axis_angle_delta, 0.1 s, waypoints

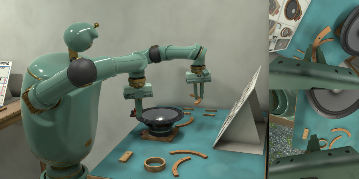R 453 -58 165, 0 -1 -100, 86 51 0, 0. L 625 271 147, 1 1 -100, -94 -35 -2, 15. Base. Camera 939 -1210 616, -38 88 -27, 92 38 -7

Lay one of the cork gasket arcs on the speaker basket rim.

right position: 0.0 0.0 0.0; rotation: -0.23 -0.97 -0.02 0.1
left position: -9.7 -3.3 -0.1; rotation: -0.02 0.02 1.00 45.8; gripper: 1.1
base: 0.0 0.0 0.0
